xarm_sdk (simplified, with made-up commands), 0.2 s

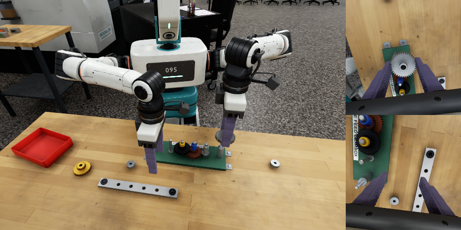R 511 -92 78, 1 -1 -100, 96 -29 1, 76. L 504 125 143, 0 0 -100, 96 -29 0, 55. Base. Camera 923 -80 568, -79 8 -61, 12 99 -2
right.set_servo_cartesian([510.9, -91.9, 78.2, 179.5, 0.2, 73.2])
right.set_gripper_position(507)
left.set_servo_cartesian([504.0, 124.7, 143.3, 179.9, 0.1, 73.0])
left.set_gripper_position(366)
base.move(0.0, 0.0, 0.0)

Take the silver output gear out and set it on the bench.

right.set_servo_cartesian([482.8, -54.4, 94.2, 179.7, 0.1, 73.3])
left.set_servo_cartesian([523.1, 164.8, 126.3, 179.9, -0.1, 73.0])
left.set_gripper_position(301)
